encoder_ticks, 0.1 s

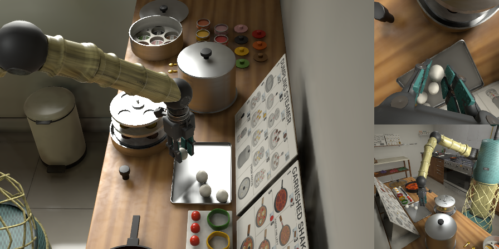R joints 120 31 21 86 -48 -47 -94, 830 -369 81, 0 1 -100, 91 42 0, 34. Torso joints 743. Camera 621 -1546 1348, 14 70 -70, 97 -24 -5
3409,2402,2287,3022,1498,1519,980,34,743

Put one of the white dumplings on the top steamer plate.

3429,2395,2283,3044,1499,1518,996,33,743
